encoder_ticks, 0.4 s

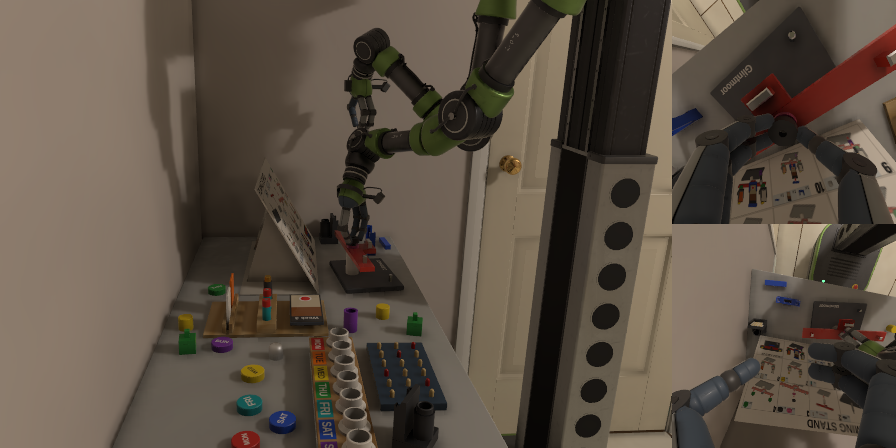R joints 25 -3 135 -30 -102 -145, 370 -418 366, 0 0 -100, -26 97 0, 46, tips 0 -32 130, 12 31 131, -12 31 131. L joints -57 29 49 -33 -92 -66, 407 -190 116, -5 -6 -100, 58 81 -8, 22, tips 0 21 144, 12 -19 146, -12 -18 146. Torso joints 803. Base. Camera 586 1264 578, -9 -96 -28, -100 9 2
2335,2018,3583,1705,885,400,46,0,-32,130,12,31,131,-12,31,131,1400,2373,2609,1674,1002,1299,22,0,21,144,12,-19,146,-12,-18,146,803,0,0,2048

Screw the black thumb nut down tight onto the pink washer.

2335,2018,3583,1705,886,401,46,0,-32,130,12,31,131,-12,31,131,1408,2249,2800,1694,1333,685,8,0,8,140,12,-9,142,-12,-8,143,803,0,0,2048
